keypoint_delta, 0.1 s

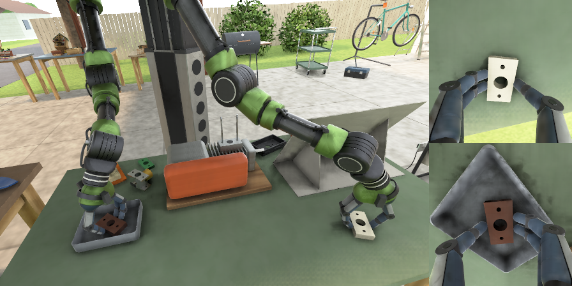R -339 506 415, -1 100 2, 45 -1 90, 45, tips 0 -32 145, 12 30 146, -12 30 147. L 378 512 388, 0 100 0, 97 0 -23, 41, tips 0 30 146, 12 -28 147, -12 -29 147. Base. Camera 532, -3 52 86, 100 6 0

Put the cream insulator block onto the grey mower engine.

R500494500495500493504500509t500496500i500504500m500506500 L500500500486500503514500496t500495499i500505498m500504499 B500500500
